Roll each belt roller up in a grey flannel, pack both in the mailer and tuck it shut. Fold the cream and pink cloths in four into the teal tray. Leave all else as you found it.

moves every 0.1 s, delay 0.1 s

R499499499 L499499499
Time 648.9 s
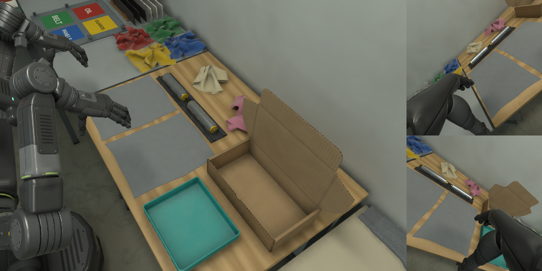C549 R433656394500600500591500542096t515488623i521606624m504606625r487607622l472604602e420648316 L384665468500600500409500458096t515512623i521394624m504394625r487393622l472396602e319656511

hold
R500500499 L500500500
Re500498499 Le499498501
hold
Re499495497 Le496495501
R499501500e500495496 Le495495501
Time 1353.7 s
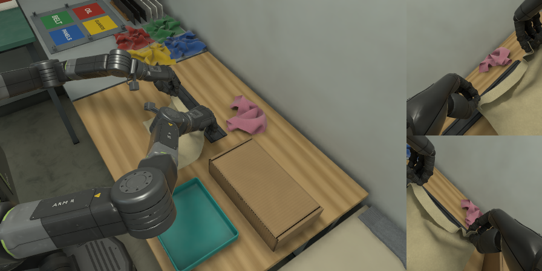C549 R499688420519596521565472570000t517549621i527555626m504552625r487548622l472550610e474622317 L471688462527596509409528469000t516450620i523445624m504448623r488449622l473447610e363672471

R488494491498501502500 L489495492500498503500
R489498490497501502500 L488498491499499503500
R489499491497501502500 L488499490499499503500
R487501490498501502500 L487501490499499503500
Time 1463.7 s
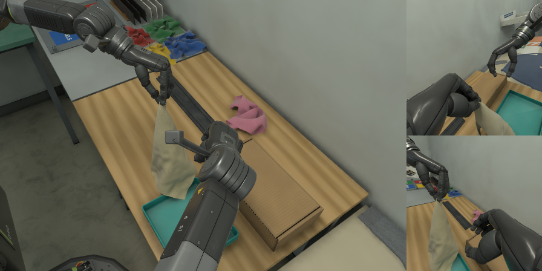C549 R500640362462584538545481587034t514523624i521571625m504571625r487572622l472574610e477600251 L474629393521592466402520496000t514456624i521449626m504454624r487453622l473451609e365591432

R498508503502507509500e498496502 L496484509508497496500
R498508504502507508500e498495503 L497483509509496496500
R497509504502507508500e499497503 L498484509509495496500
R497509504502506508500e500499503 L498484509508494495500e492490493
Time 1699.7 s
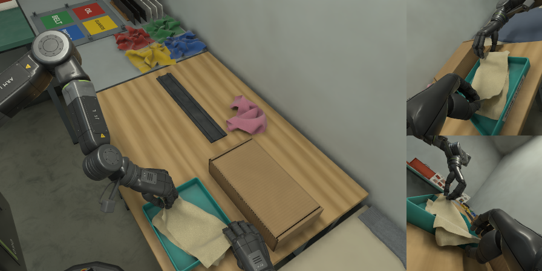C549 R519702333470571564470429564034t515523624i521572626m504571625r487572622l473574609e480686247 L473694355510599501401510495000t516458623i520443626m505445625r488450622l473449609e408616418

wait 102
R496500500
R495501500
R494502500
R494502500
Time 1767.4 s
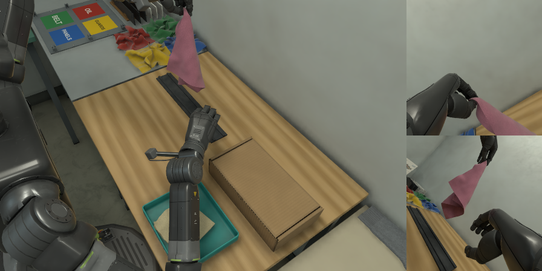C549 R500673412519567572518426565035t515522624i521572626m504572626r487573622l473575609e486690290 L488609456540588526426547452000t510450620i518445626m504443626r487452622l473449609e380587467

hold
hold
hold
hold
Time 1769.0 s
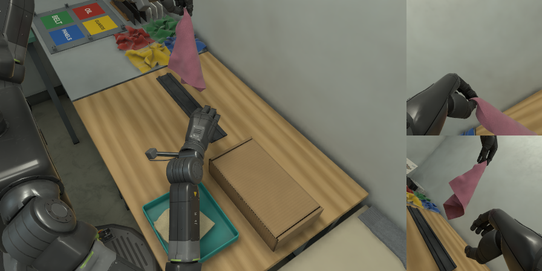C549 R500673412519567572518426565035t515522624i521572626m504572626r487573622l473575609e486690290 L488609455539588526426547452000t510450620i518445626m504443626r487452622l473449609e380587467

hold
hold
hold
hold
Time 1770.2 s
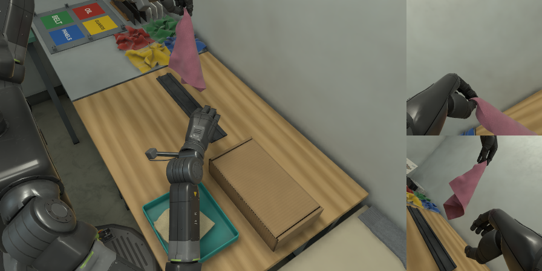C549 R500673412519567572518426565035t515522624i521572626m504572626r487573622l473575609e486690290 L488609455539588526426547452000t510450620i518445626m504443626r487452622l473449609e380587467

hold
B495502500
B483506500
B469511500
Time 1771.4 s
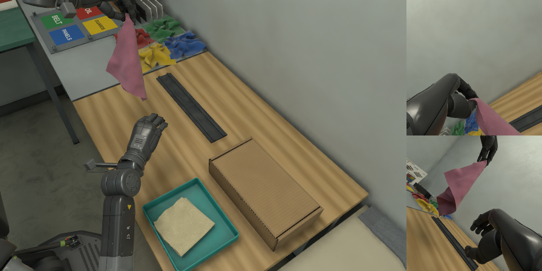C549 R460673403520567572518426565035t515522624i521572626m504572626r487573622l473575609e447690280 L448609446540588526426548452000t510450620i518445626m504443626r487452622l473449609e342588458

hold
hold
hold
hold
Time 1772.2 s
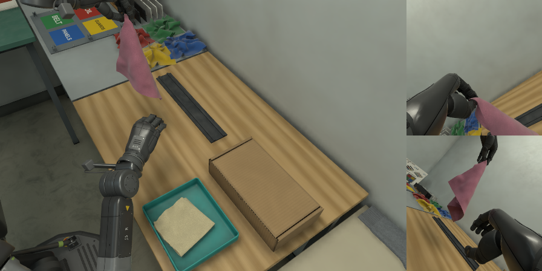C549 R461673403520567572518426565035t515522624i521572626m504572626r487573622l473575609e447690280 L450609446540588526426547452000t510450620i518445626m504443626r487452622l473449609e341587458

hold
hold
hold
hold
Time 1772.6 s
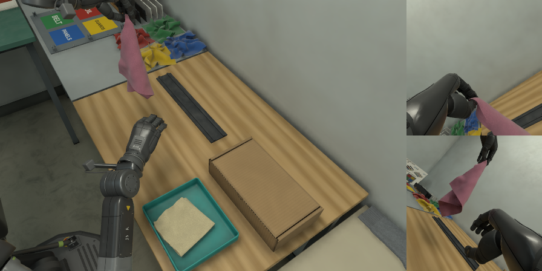C549 R462673403519567572518426565035t515522624i521572626m504572626r487573622l473575609e447690280 L450609446540588526426547452000t510450620i518445626m504443626r487452622l473449609e342587458

hold
hold
hold
hold
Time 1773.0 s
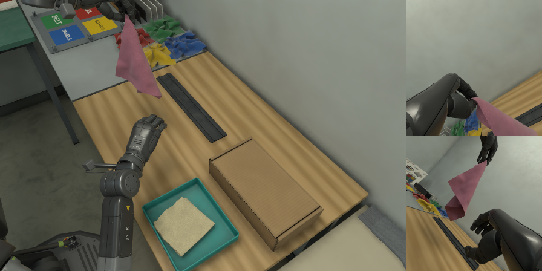C549 R462673403519567572518426565035t515522624i521572626m504572626r487573622l473575609e447690280 L450609446539588526426547452000t510450620i518445626m504443626r487452622l473449609e342587458

hold
hold
hold
hold
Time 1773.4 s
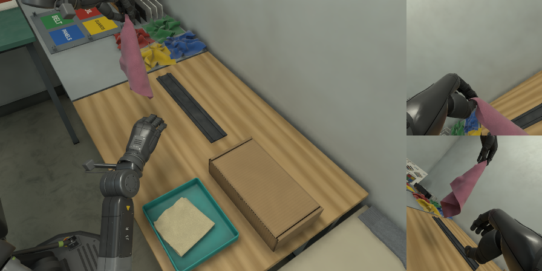C549 R462673403519567572518426565035t515522624i521572626m504572626r487573622l473575609e447690280 L450609446539588526426547452000t510450620i518445626m504443626r487452622l473449609e342587458

hold
hold
hold
hold
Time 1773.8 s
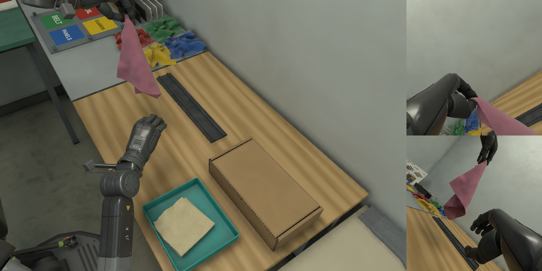C549 R462673403519567572518426565035t515522624i521572626m504572626r487573622l473575609e447690280 L450609446539588526426547452000t510450620i518445626m504443626r487452622l473449609e342587458

hold
hold
hold
hold
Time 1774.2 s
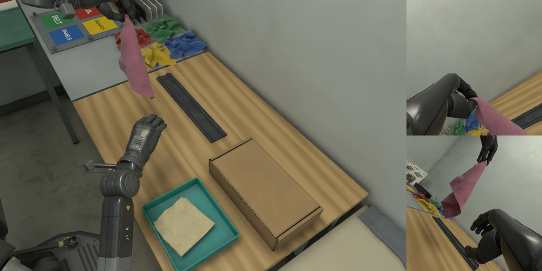C549 R462673403519567572518426565035t515522624i521572626m504572626r487573622l473575609e447690280 L450609446539588526426547452000t510450620i518445626m504443626r487452622l473449609e342587458

hold
hold
hold
hold
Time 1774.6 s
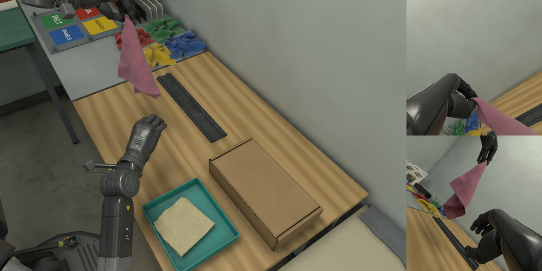C549 R462673403519567572518426565035t515522624i521572626m504572626r487573622l473575609e447690280 L450609446539588526426547452000t510450620i518445626m504443626r487452622l473449609e342587458

hold
hold
hold
hold
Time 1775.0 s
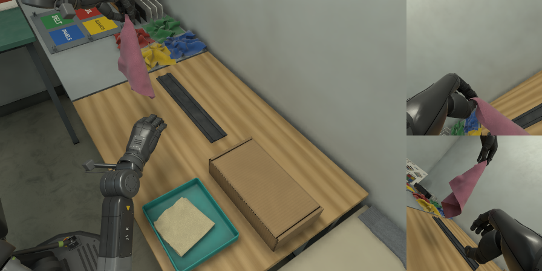C549 R462673403519567572518426565035t515522624i521572626m504572626r487573622l473575609e447690280 L450609446539588526426547452000t510450620i518445626m504443626r487452622l473449609e342587458

hold
hold
hold
hold
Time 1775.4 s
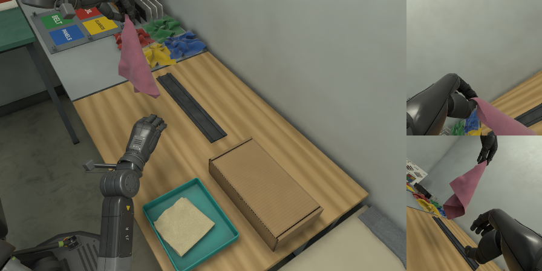C549 R462673403519567572518426565035t515522624i521572626m504572626r487573622l473575609e447690280 L450609446539588526426547452000t510450620i518445626m504443626r487452622l473449609e342587458

hold
hold
hold
hold
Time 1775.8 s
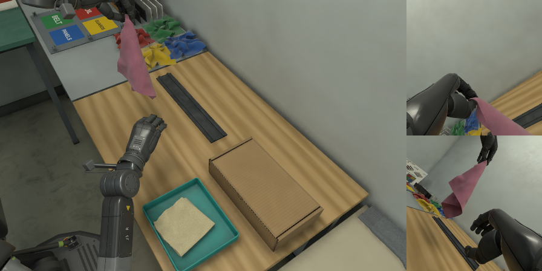C549 R462673403519567572518426565035t515522624i521572626m504572626r487573622l473575609e447690280 L450609446539588526426547452000t510450620i518445626m504443626r487452622l473449609e342587458

hold
hold
hold
hold
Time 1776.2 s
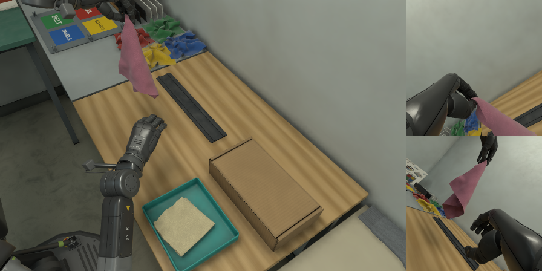C549 R462673403519567572518426565035t515522624i521572626m504572626r487573622l473575609e447690280 L450609446539588526426547452000t510450620i518445626m504443626r487452622l473449609e342587458

hold
hold
hold
hold
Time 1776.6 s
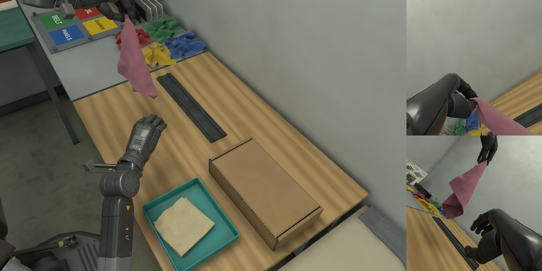C549 R462673403519567572518426565035t515522624i521572626m504572626r487573622l473575609e447690280 L450609446539588526426547452000t510450620i518445626m504443626r487452622l473449609e342587458

hold
hold
hold
hold
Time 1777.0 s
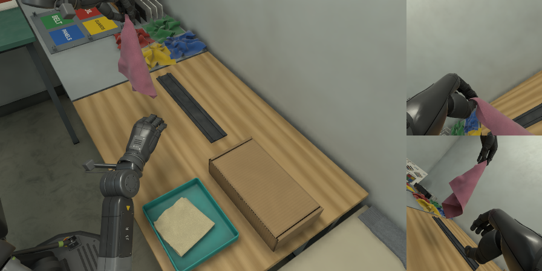C549 R462673403519567572518426565035t515522624i521572626m504572626r487573622l473575609e447690280 L450609446539588526426547452000t510450620i518445626m504443626r487452622l473449609e342587458

hold
hold
hold
R498498500501502502500 L500500499500499500500
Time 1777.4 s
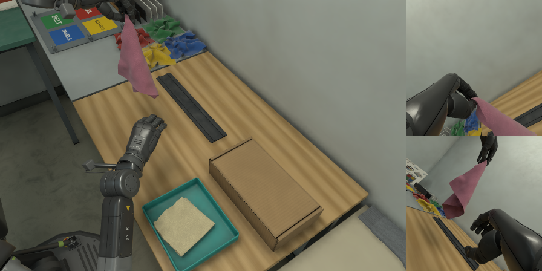C549 R462673403519567572518426565035t515522624i521572626m504572626r487573622l473575609e447690280 L450609446539588526426547452000t510450620i518445626m504443626r487452622l473449609e342587458

R498498500502503504500 L501501498500497500500
R498498500503504506500 L502502497499496501500
R498497500504505507500 L503502497499495501500
R497497500504507509500 L504502497499494501500
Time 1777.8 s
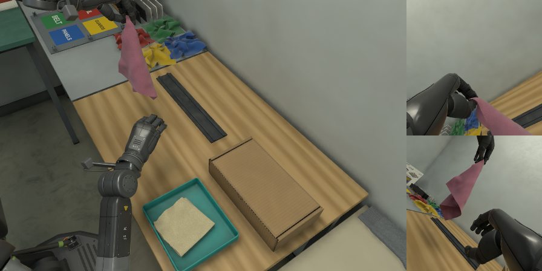C549 R461673403518566573526425561035t515522624i521572626m504572626r487573622l473575609e444695283 L451610446538589527427546449000t510450620i518445626m504443626r487452622l473449609e344586456

R497496500504508510500 L504503496499493501500
R496496500505508510500 L505503496499493501500
R496496501505508510500 L505504496499493501500
R496496501505508511500 L505504496499492501500
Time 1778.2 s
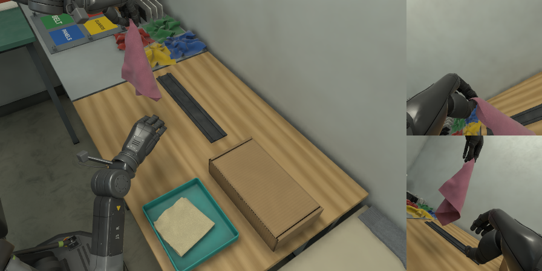C549 R460672403517564575543426553035t515522624i521572626m504572626r487573622l473575609e437703289 L453612444534590529432544442000t510450620i518445626m504443626r487452622l473449609e350585452

R496496501506509512500r500499500 L505504495499492502500
R496496500506509513500 L506504495498492502500
R496496500506509512500 L506504496498492501500
R496497501505509512500 L506504496499492501500
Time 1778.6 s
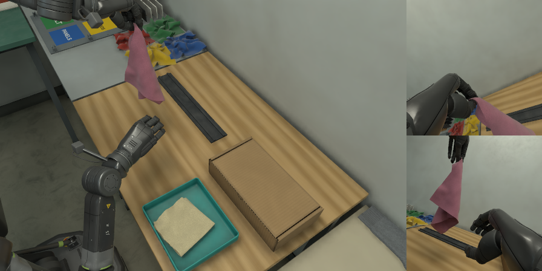C549 R459670403515560578562432540035t515522624i521572626m504572626r487572622l473575609e428710298 L455614443528591530438541433000t510450620i518445626m504443626r487452622l473449609e356584448

R496497501505509512500i500499500m500499500l499499500 L506504496499492502500
R496496501505509511500 L506503496498492502500e515497486
R496497502505509511500e487506518 L506504496498492501500e514498486
R496497502505508511500e495502513 L506504495499492501500
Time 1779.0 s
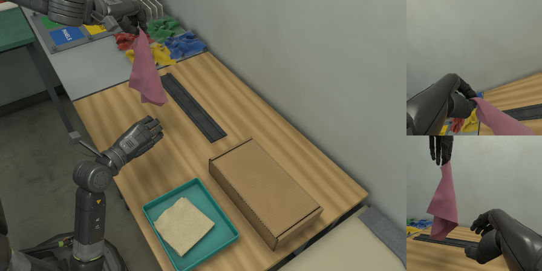C549 R458669404516557581577441526034t515522624i521571626m504571625r487572622l472574609e420715307 L458616441522593531445538425000t510450620i518445626m504443626r487452622l473449609e363583442

R495497503505508511500e499500512 L506504495498492501500
R495496503505508511500e498500514 L507504495498492501500
R495497504506509512500e498499516 L507504496498492501500
R495497504506509512500e498499517 L507505496498492501500
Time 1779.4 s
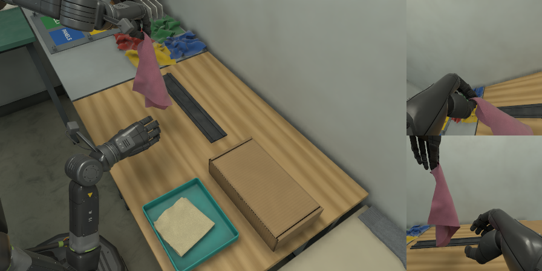C549 R456668405516553583588454512034t515522624i521571626m504571625r487572622l472574609e419715312 L461619439517594530454535419000t510450620i518445626m504443626r487452622l473449609e369584437

R494497505506509513500e499498518 L507505495497491501500
R494497505505509513500e500496518 L507504495497491501500
R494497505505510513500e501496519 L507504495497491501500
R495497505505509512500e503495517 L507505496498491501500
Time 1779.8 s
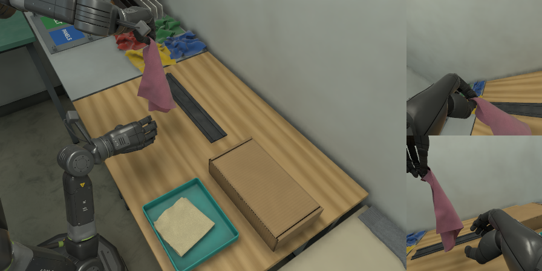C549 R454667408518549585596471496034t515522624i521571626m504571625r487572622l472574609e419713320 L464621438512595528464531412000t510450620i518445626m504443626r487452622l473449609e376586432

R494498506506508511500e504495517 L506505496498491501500
R495498505505508510500e506494515 L506503496498492501500
R495498504504507510500e507493514 L505503496498493501500e515511491
R495496504504506509500e507492512 L504502496498494500500e514511493
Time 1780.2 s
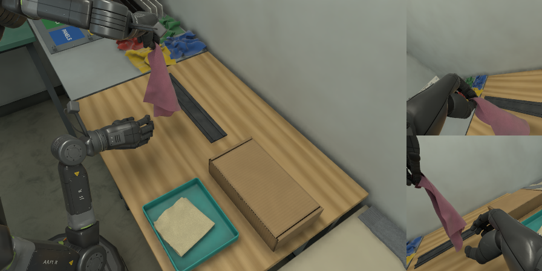C549 R453667410521546586598487483034t515522624i521571626m504571625r487572622l472574609e421711326 L467623436507596526474527407000t510450620i518445626m504443626r487452622l473449609e383589426

R496498504503506508500e502495512 L504503497498495500500e512511495
R497498503503505506500 L503502497499496500500e510509495
R497498502502503504500 L501501498499497500500e509507496
L500500499500498500500
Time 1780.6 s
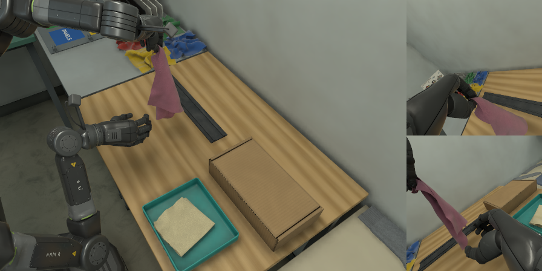C549 R452666411523544587597499475034t515522624i521571626m504571625r487572622l472574609e420709330 L469625435505597524480525405000t510450620i518445626m504443626r487452622l473449609e387593424

hold
R499499500500500500500 L499499500
hold
hold
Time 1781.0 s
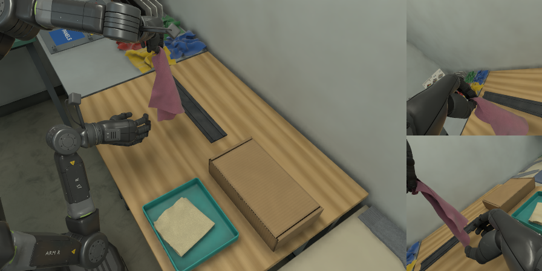C549 R451666412523544587597500474034t515522624i521571626m504571625r487572622l472574609e420709331 L469625435504597524482525405000t510450620i518445626m504443626r487452622l473449609e388594424

R499499499
hold
hold
hold
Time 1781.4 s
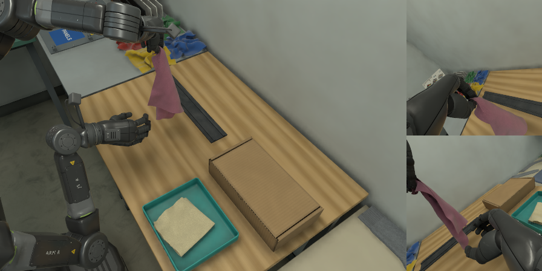C549 R451666412523544587597500474034t515522624i521571626m504571625r487572622l472574609e420709331 L469625435505597524481525405000t510450620i518445626m504443626r487452622l473449609e388594424

hold
hold
hold
hold
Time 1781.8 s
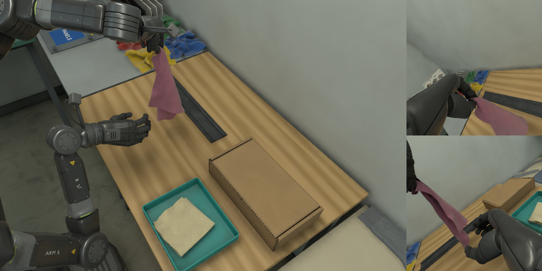C549 R451666412523544587597500474034t515522624i521571626m504571625r487572622l472574609e420710331 L469625435505597524481525405000t510450620i518445626m504443626r487452622l473449609e388594424

hold
hold
hold
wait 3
R500499503
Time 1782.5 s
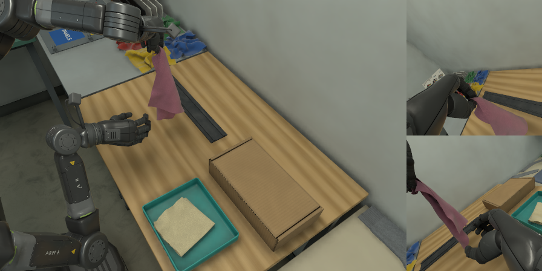C549 R451666412523544587597500474034t515522624i521571626m504571625r487572622l472574609e420710331 L469625435505597524482525405000t510450620i518445626m504443626r487452622l473449609e388594424

R502498508500501500500
R503497511500502500500e505494508
R503497512500502500500e509492507
R504498512500502500500e511492506
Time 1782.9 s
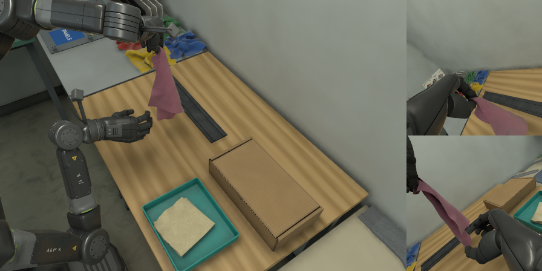C549 R453665416525544586596500472034t515522624i521571626m504571625r487572622l472574609e422707334 L469625435505597524482525405000t510450620i518445626m504443626r487452622l473449609e388594424

R505498511e511492505
R507498509500501500500e508494504
R508498507500501500500e505495504
R508498506500501500500e506495503
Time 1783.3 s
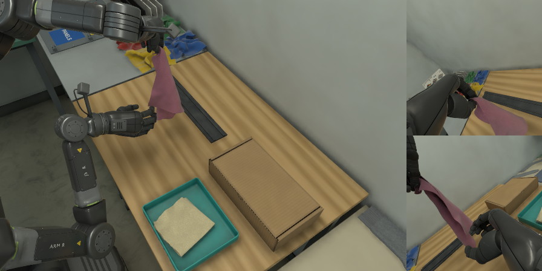C549 R456665420526544586596500470034t515522624i521571626m504571625r487572622l472574609e425705336 L469625435505597524481525405000t510450620i518445626m504443626r487452622l473449609e388594424

R509498506500502499500e510493501
R509499506e512492500
R509499506500501500500e512492500
R508499505e508494501
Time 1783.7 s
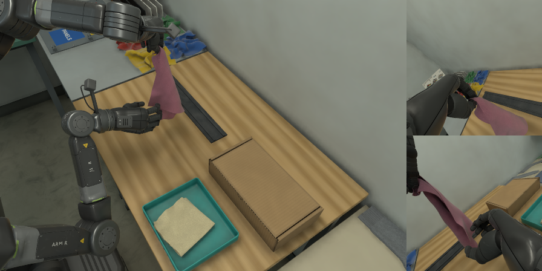C549 R460665423528544585595500468034t515522624i521571626m504571625r487572622l472574609e430702336 L469625435505597524481525405000t510450620i518445626m504443626r487452622l473449609e387594424

R507498505500501500500e504496502
R505499504
R503498503
hold
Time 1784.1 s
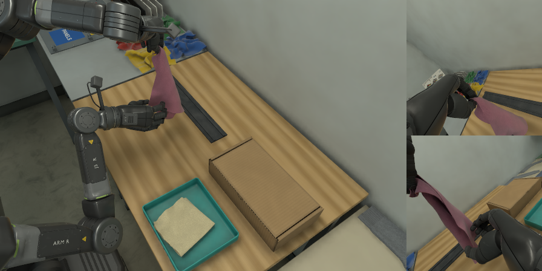C549 R463665424529544585595500468034t515522624i521571626m504571625r487572622l472574609e431700337 L469625435505597524482525405000t510450620i518445626m504443626r487452622l473449609e387593424

R500499500
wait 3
Rt500502500i500498500m500498500r500498500l500498500
Rt500504499i500497499r500493500l500493500
Rt500502500i500497500r500498500l500499500
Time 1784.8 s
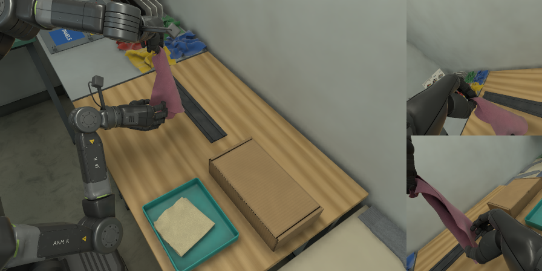C549 R463665425529544585595500468031t515523624i521569625m504570625r487570622l472571609e431700337 L469625435505597524482525405000t510450620i518445626m504443626r487452622l473449609e387594424

Rt500501500r500496500l500496500
Rt501508498i500495499m500497499r500496500l500496500
R500499499t502518495i499491497m500495498
Rt502521494i499489497m500493498r500496500l500496500
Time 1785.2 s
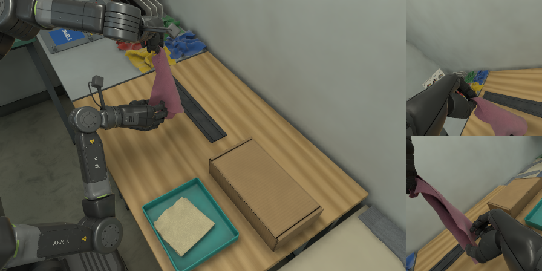C549 R463665424529544585595500468018t516532622i521563624m504567625r487564622l472566610e431700337 L469625435505597524482525405000t510450620i518445626m504443626r487452622l473449609e387594424

Ri499492498
Rt498490504i500504502m500500501r500501500l500501500
Rt499491504i501504502r500498500l500498500
Rt500501501i500499500m500499500r500497500l500497500
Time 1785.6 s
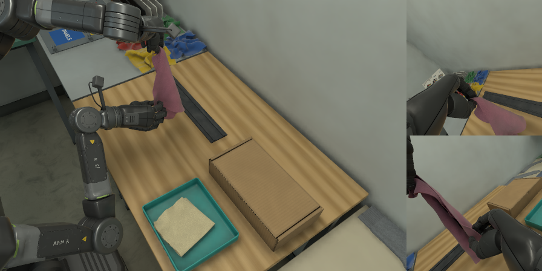C549 R463665424529544585595500468012t515535623i521561624m504564624r487563622l472565610e431700337 L469625435505597524482525405000t510450620i518445626m504443626r487452622l473449609e387594424

Rt502515495i500492498m500495499l500496500
Rt501516494i500491497r500497500
Rt501511495i500493498m500496499r500497500l500498500
Rt501509496m500497499l500498500
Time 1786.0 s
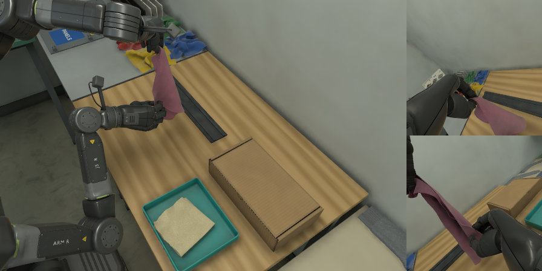C549 R463665424529544585595500468000t516545620i521557624m504559623r487559622l472561610e431700337 L469625435505597524482525405000t510450620i518445626m504443626r487452622l473449609e387594424

R500498500i499493498
Rt501508497i499492498m500498500r500499500l500498500
Rt501509497r500499500
R499499499i500491497m500498500r500498500l500498500
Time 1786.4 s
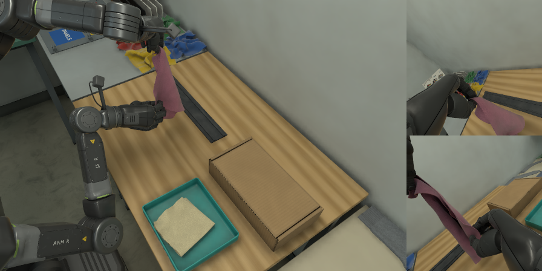C549 R464665424529544585595500468000t516546620i520557624m504557623r487557622l472559610e431700337 L469625435505597524482525405000t510450620i518445626m504443626r487452622l473449609e387594424

Rt502510496m500497499r500498500l500498500
Rt502511496i500490497r500498500l500498500
hold
Rm501497499r500499500
Rt501511495i499489496m501496499r500498500l500498500
Rt501512495
